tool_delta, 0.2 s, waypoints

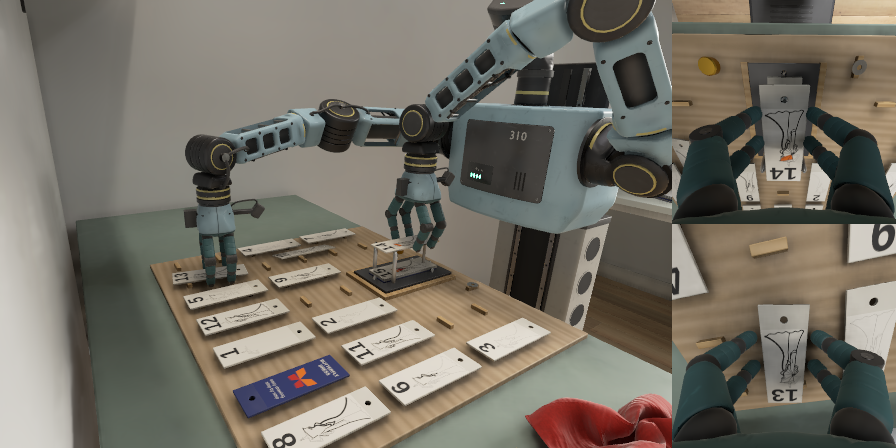R -216 332 715, 0 100 0, 39 0 -92, 55, tips 19 -36 131, 19 36 131, -19 36 131, -19 -36 131. L 160 269 750, 0 100 0, 54 0 -84, 44, tips 19 30 131, 19 -30 131, -19 -30 131, -19 30 131. Base. Camera 357, 1 31 95, 100 -3 0

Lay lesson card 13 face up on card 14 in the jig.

R500500500500500500491t500505500i500495500m500495500r500505500 L500499508500500500486t500495499i500508498m500509498r500491498 B500500500
